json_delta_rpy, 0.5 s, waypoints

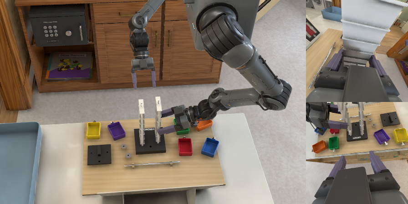R 244 -131 156, -5 71 -71, 100 7 0, 74. L 196 72 125, 94 -1 -34, -1 -100 1, 80. Base. Camera 352 1223 1449, -8 -69 -72, -100 9 1

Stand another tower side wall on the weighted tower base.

{"right": {"position": {"x": -0.6, "y": 0.2, "z": 0.8}}, "left": {"position": {"x": 0.0, "y": 0.0, "z": -6.0}, "rotation": {"roll": 0.7, "pitch": 0.4, "yaw": 0.4}, "grip": 0.74}, "base": {"forward": -0.2, "left": 0.1, "turn_left": 0.0}}
